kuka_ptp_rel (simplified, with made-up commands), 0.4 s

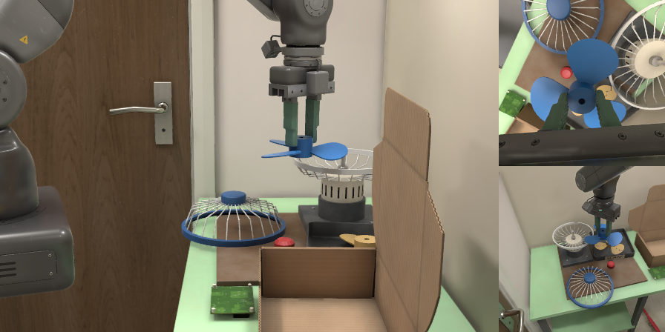R joints -10 39 86 0 55 -102, 565 24 202, 0 0 -100, 93 37 0, 36. Torso joints 466. Camera 104 -1015 416, 33 92 -23, 94 -33 0

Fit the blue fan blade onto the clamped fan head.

PTP_REL {A1 -3.26, A2 6.69, A3 -16.20, A4 -0.02, A5 9.49, A6 3.29}
GRIP(0.0)
